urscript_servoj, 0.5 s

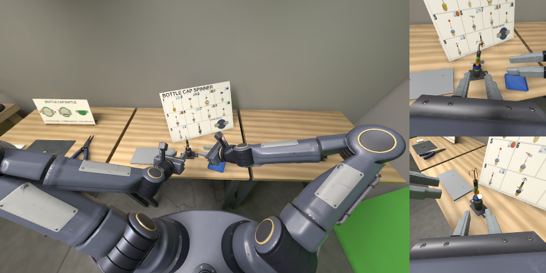R joints 34 46 62 132 49 -21 71, 419 18 134, 45 68 -57, 83 -55 0, 31. L joints 52 26 81 153 52 -52 112, 379 126 158, 80 -19 -58, -23 -97 0, 31. Torso joints 536. Base. Camera 49 2 685, 64 2 -77, 3 -100 0
servoj([0.5894, 0.8078, 1.0781, 2.2967, 0.8611, -0.3749, 1.2430]) # right
rq_move(184) # right
servoj([0.8993, 0.4591, 1.4189, 2.6625, 0.9064, -0.9154, 1.9478]) # left
rq_move(183) # left
set_torso([0.536])
set_base([0.000, 0.000, 0.0000])

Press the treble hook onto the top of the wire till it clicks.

halt
